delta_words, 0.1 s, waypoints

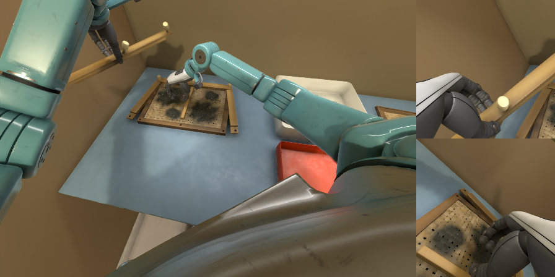R -122 453 498, -6 100 2, -96 -7 28, 37, tips 15 21 124, 23 73 125, 6 73 126. L -267 244 438, -1 100 8, 77 6 -63, 24, tips 15 -27 124, 24 -66 125, 7 -66 125. Base. Head -26 57. Camera 514, 0 84 54, 100 0 0

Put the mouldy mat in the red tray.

R right 32 up 1 away 6 ccw 6 close 1t500500500i500500500m500500500 L away 1 cw 1 close 14t501482495i499509497m499508497 B500500500 E501500
